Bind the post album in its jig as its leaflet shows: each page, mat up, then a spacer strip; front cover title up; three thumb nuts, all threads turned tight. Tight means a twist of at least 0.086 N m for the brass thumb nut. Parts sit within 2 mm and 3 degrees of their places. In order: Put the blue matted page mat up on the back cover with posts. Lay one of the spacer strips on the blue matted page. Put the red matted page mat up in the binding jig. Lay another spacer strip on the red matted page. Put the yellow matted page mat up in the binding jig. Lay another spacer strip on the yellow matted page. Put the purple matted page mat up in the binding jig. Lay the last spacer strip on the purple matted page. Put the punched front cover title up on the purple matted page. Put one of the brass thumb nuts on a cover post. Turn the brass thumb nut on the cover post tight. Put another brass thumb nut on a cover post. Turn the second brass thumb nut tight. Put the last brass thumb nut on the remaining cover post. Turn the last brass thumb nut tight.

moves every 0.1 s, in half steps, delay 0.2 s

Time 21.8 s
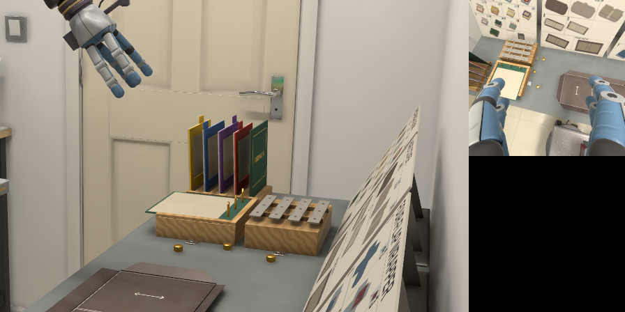C512 R454531574562578500499500400126t518426647i518574647m482574647r482426647e338431592

hold
R503502506499498499500t500504500i500496500m500496500r500504500
R507506516496496496500t500507500i500493500m500493500r500507500
R520512531492494492500t500510500i500490500m500490500r500510500
R534516545487490487500t500510500i500490500m500490500r500510500
R547520555486488486500t500509500i500489500m500489500r500511500
R552520564484486484500t500507500i500489500m500489500r500511500
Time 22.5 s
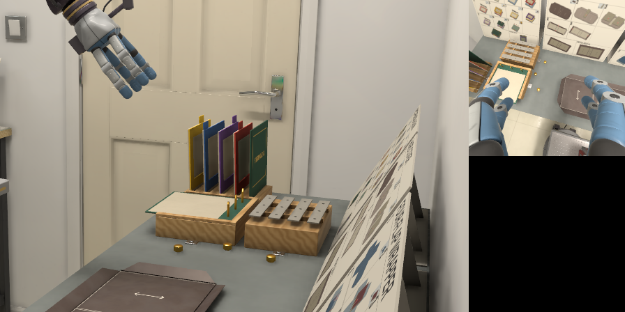C512 R458532579566575498502496400114t518435647i518565647m482565647r482435647e340431591

R556520571484486482500t500505500i500489500m500489500r500511500
R554520574483486480500t500505500i500489500m500489500r500511500
R548522576484482479500t500506500i500489500m500489500r500511500
R544522578487476479500t500507500i500489500m500489500r500511500
R537522579490470482500t500508500i500489500m500489500r500511500
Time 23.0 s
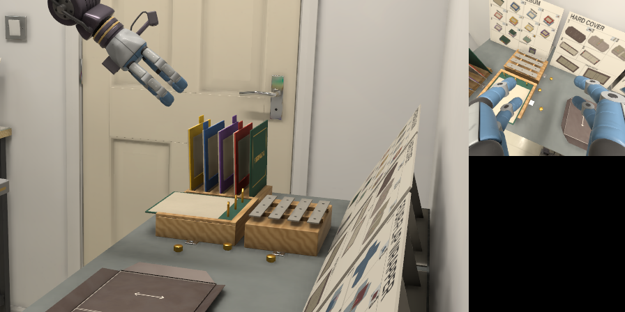C512 R472538596577564496513479403088t518445647i518549647m482549647r482451647e357430590

R528524582494466486500t500509500i500489500m500489500r500511500
R515526581500462489500t500509500i500488500m500488500r500512500
R504530575504460493500t500509500i500488500m500488500r500512500
R493532569507460499500t500509500i500488500m500488500r500512500
R484534566508458503500t500510500i500488500m500488500r500512500
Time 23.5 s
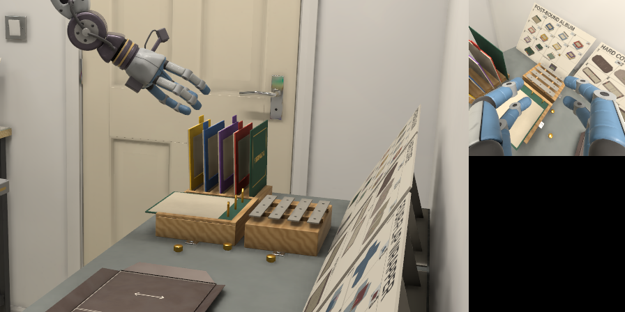C512 R480544615583554514534470411062t518457647i518535647m482535647r482465647e375433595

R483532562510458507500t500510500i500494500m500494500r500506500
R487534561513460510500t500511500i500495500m500495500r500505500
R497534562513458510500t500511499
R508532562511458511500t500504499i500493498m500493498r500507498
R517532562510458513500t500512495i500480492m500480492r500520492
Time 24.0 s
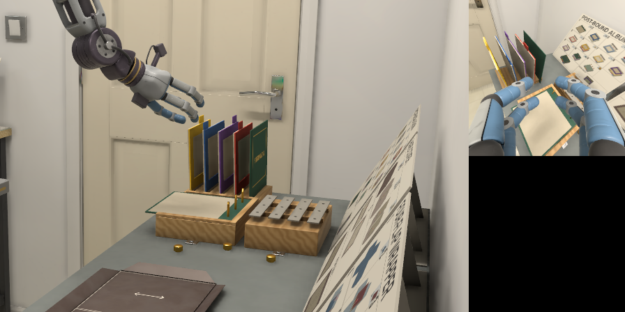C512 R476553637568553550568480430032t518473647i518521647m482521647r482479647e388437596

R523532565508456511500t500502500i500500499m500500499r500500499
R524532561506456511500t500502500i500499500m500499500r500501500
R523528554501460510500t500506499i500495498m500495498r500505498
R517522540500468508500t500500501i500506502m500506502r500494502
R510516527500478506500
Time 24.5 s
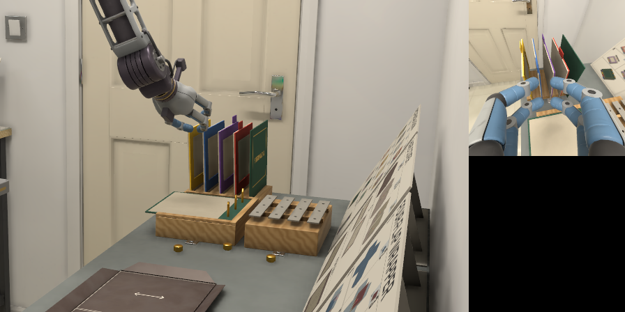C512 R480561653540554574590492457016t518481645i518513644m482513644r482487644e407446599

R507508513500488503500
R503504506
hold
hold
hold
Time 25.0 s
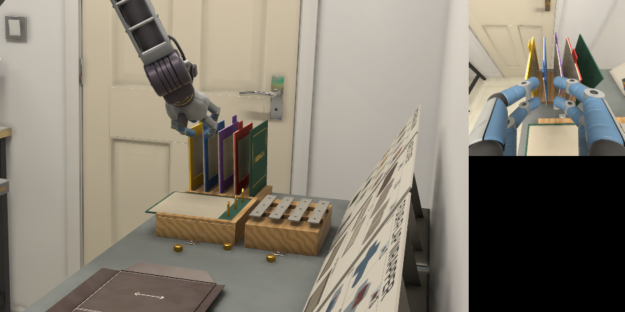C512 R482565660524556580597496474021t518481646i518518646m482518646r482482646e415452601

R501504507t500503500i500497500m500497500r500503500
R504510516t500503499i500495499m500495499r500505499
R504520527t500512495i500482493m500482493r500518493
R506524534t500501500i500499500m500499500r500501500
R506524534t500504499i500494498m500494498r500506498
R507520530t500509497i500487495m500487495r500513495
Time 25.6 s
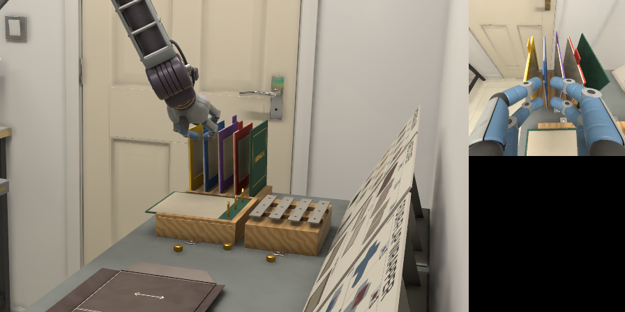C512 R483567663524556580596496474012t518485645i518513645m482513645r482487645e417454603

R507520527t500497501i500504502m500504502r500496502
R507518524t500495502i500508503m500508503r500492503
R506514520t500493503i500512504
R503510514t500497502i500507503
Rt500500501i500502501
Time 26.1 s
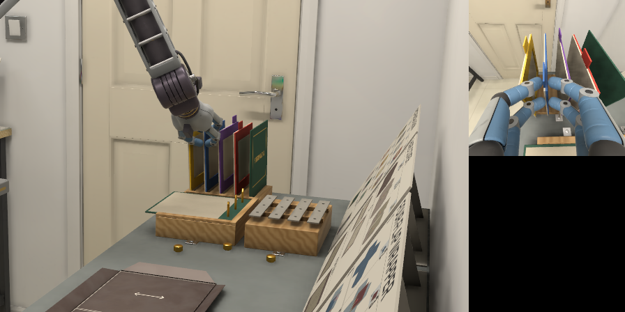C512 R485573672524556580597496474010t518486646i518512645m482512645r482488645e421458608

R501502501r500499501
hold
Rr500498501
Rt500502500i500497500m500499501r500500501
Rt500506500i500494500m500496501r500504501
Rm500496500r500505500
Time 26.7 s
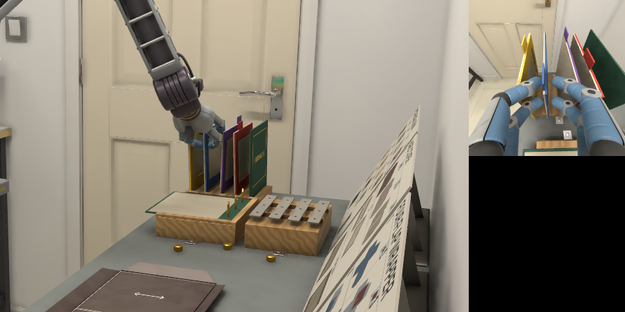C512 R485574673524556580597496474015t518485647i518516647m482515646r482486646e422459609

Rt500506500i500494500m500494500r500506500
Rt500506500i500494500m500494500r500507500
Rt500501500i500499500r500506500
Rt500506497i500490496m500492496r500509496
Rt500518489i500473484m500475485r500525484
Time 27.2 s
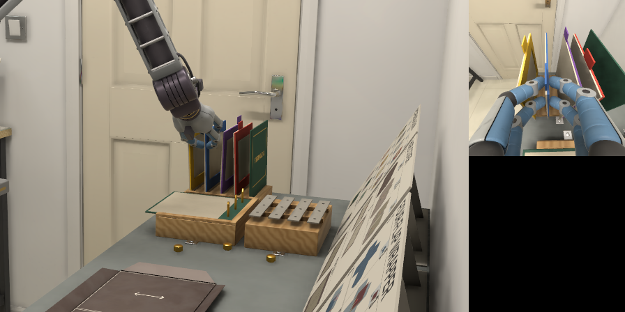C512 R485574673524556580596496474003t518492648i518510648m482510648r482491648e422459609

Rt500528482i500460471m500462472r500538471
Rt500530479i500457467m500459468r500541467
R500498500t500529480i500458468m500459469r500540469
R499490496t500529481m500460470
R497478492
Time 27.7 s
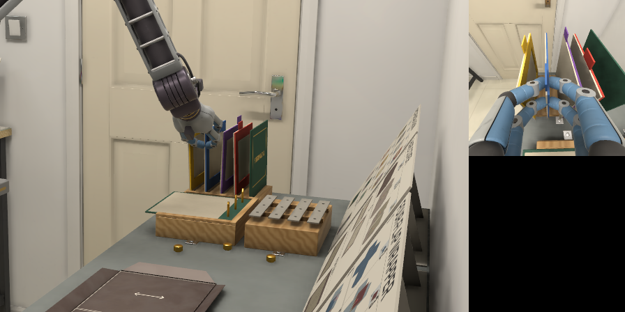C512 R485574673524556580596496474000t518494646i518508646m482508646r482494646e422459609

R496458479
R493442465
R489432443
R482432425
R478442407
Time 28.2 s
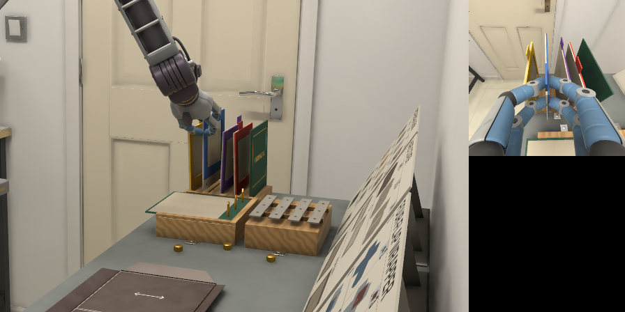C512 R484564667524556579596495474000t518494646i518508646m482508646r482494646e417454606

R473458397
R472470390500498500500
R472476390500498497500
R475484404497500489500
R479490422496502479500
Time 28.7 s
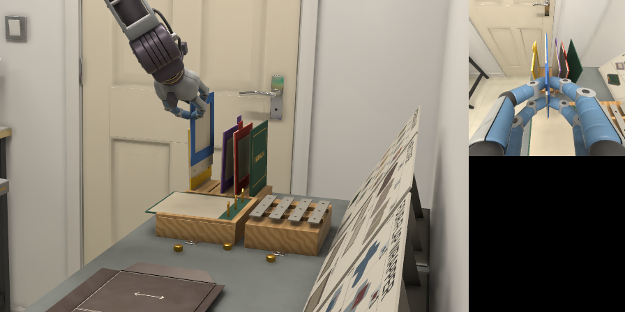C512 R477551640524556580596495474000t518494646i518508646m482508646r482494646e404444591

R486496446494502466500
R494500466492502455500
R500508477489502449500
R503516480487504448500
R507528482487504448500
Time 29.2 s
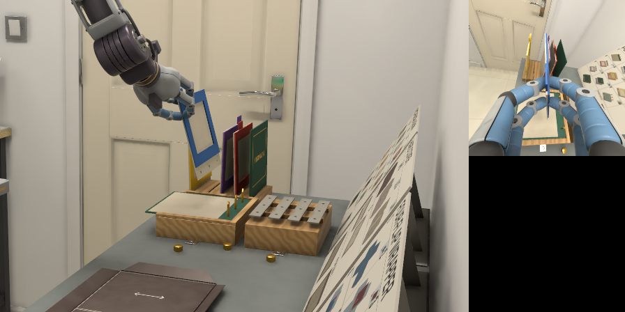C512 R473549625539551577592470474000t518494646i518508646m482508646r482494646e396440584

R510538482487502448500
R510548482489502446500
R506556483489502446500
R494564486487502448500
R479566490489502449500
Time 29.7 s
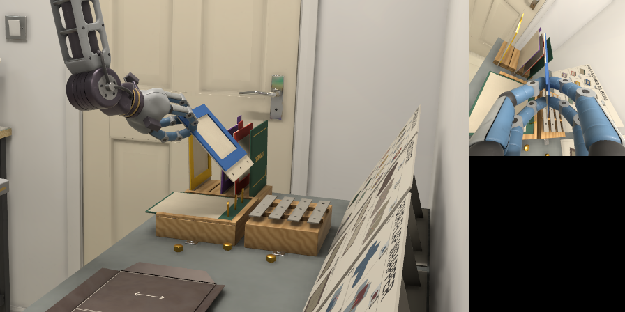C512 R476558619564532570562425478000t518494646i518508646m482508646r482494646e407446580

R466568494489502452500
R459568499489502455500
R459562499489502460500
R463552497492502466500
R473538499496502476500
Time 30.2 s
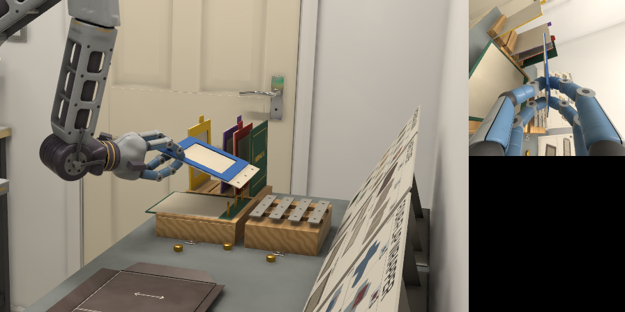C512 R469575617574509567524404487000t518494646i518509646m482508646r482494646e436473573

R483524500499502484500
R492510500
hold
hold
R500508500499498499500
